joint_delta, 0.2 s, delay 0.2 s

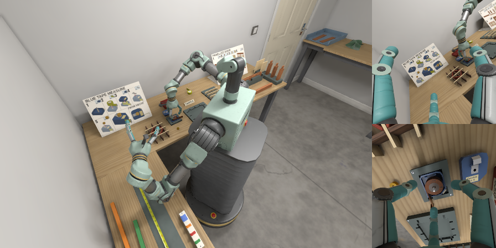R joints 103 24 -125 104 -104 69 -51, 478 -120 67, 1 0 -100, 30 -96 0, 75, tips 0 -45 146, 39 23 146, -40 22 147. L joints 21 32 58 135 -111 122 -136, 340 321 372, 66 -75 -7, -75 -66 3, 142, tips 0 82 147, 71 -41 147, -71 -41 147. Torso joints 423. Base. Camera -136 648 979, 37 -58 -73, -86 -52 -3

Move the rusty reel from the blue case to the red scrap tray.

R477496496484494488499487t500505499i495497499m506497499 B500500500
